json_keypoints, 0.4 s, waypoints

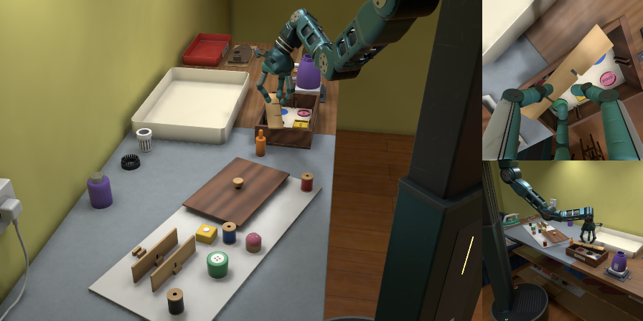R 590 -103 909, 1 0 -100, -36 -93 0, 34, tips 0 -26 152, 21 12 151, -21 12 151. Base. Camera -584 822 1616, 70 -47 -53, -56 -83 -1
{"arm": {"points": [589.0, -102.5, 1028.5, 599.6, -77.7, 908.6, 580.2, -127.6, 908.5], "thumb": [0.0, -26.5, 151.9], "index": [21.2, 12.2, 151.2], "middle": [-21.1, 12.2, 151.5]}, "base": [0.0, 0.0, 0.000]}

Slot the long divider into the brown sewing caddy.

{"arm": {"points": [540.5, -67.6, 1019.7, 564.2, -29.6, 899.1, 514.1, -107.4, 900.2], "thumb": [0.0, -45.1, 152.5], "index": [39.0, 22.9, 152.1], "middle": [-38.6, 22.6, 152.3]}}
